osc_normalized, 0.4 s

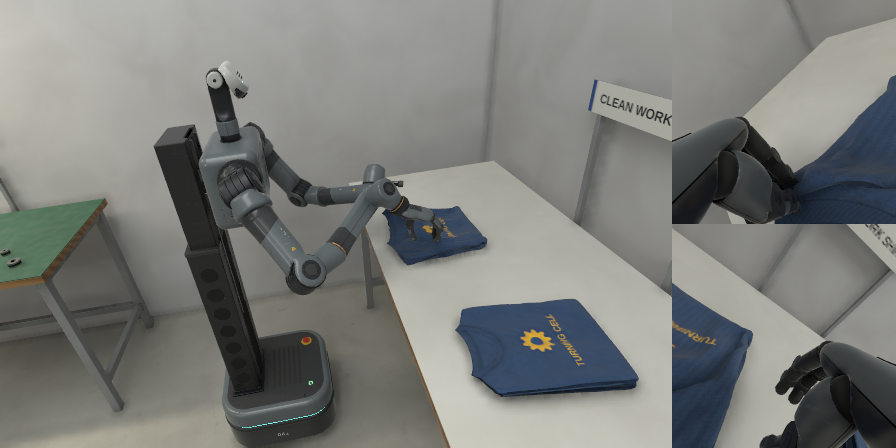R 610 -183 931, 14 -2 -99, 98 -17 14, 44, tips 17 16 124, 26 77 125, 6 77 125, -15 77 121. L 581 123 894, 13 5 -99, -41 -91 -10, 1, tips 17 -35 125, 24 -52 125, 6 -52 125, -13 -47 121. Base. Camera 246 -1249 1655, 7 86 -51, 98 -14 -11

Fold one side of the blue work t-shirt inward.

[0.000, 0.000, 0.000, 0.000, 0.000, 0.000, 0.08, 0.000, 0.000, 0.000, 0.000, 0.000, 0.000, 0.000, 0.000, 0.000, 0.000, 0.000, 0.000, 0.144, 0.056, 0.184, 0.065, 0.031, -0.160, 1.00, 0.000, 0.000, 0.000, 0.000, 0.000, 0.000, 0.000, 0.000, 0.000, 0.000, 0.000, 0.000, 0.000, 0.000, 0.000]
